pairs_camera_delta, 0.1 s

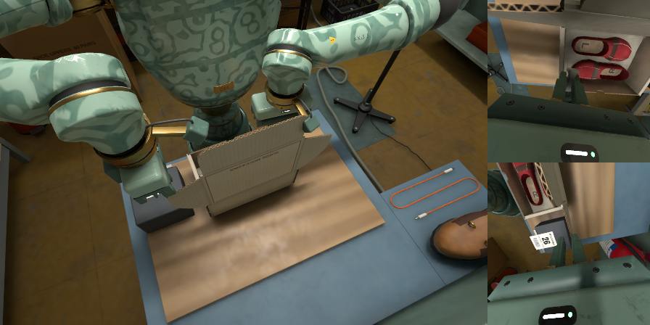R -129 37 433, 8 47 88, 37 81 -46, 14. L 76 -65 594, 2 49 87, -97 23 -11, 12. Base. Camera 635, -2 -49 -87

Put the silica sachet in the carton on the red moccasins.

R: position x=+0 y=+0 z=+1 rotation rx=+0.2 ry=+0.3 rz=-0.2 | L: position x=-46 y=+28 z=+7 rotation rx=-0.2 ry=-2.0 rz=-2.7 grip=-2 | base forward=+0 left=+0 turn_left=+0.0
